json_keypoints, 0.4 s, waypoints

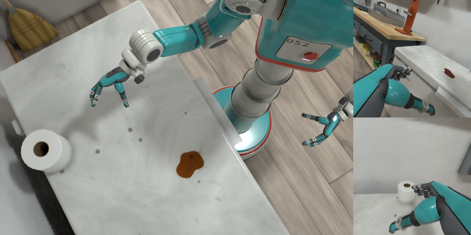R 277 -396 1068, 75 10 -65, 24 -96 13, 63, tips 10 -8 81, 14 69 82, 3 70 83, -8 70 80, -19 69 68. L 182 107 926, 20 -93 -31, -96 -25 14, 63, tips 10 8 81, 14 -69 82, 3 -70 83, -8 -70 80, -19 -69 68. Camera 448 -182 1865, -22 -6 -97, -25 97 -1
{"right": {"points": [186.9, -408.0, 1146.1, 266.8, -356.1, 1062.1, 287.0, -436.3, 1073.1], "thumb": [9.8, -7.6, 81.3], "index": [13.9, 69.4, 82.1], "middle": [2.6, 69.8, 82.7], "ring": [-8.3, 70.1, 80.3], "little": [-18.6, 68.6, 67.6]}, "left": {"points": [158.3, 218.8, 962.7, 142.6, 96.6, 931.8, 222.4, 117.7, 920.1], "thumb": [9.9, 7.6, 81.4], "index": [13.9, -69.4, 82.1], "middle": [2.6, -69.7, 82.7], "ring": [-8.3, -70.2, 80.2], "little": [-18.6, -68.6, 67.6]}}

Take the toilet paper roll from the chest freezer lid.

{"right": {"points": [186.9, -408.0, 1146.4, 266.7, -356.0, 1062.4, 287.0, -436.2, 1073.4]}, "left": {"points": [158.1, 219.0, 925.4, 142.4, 96.8, 894.4, 222.2, 118.0, 882.9]}}
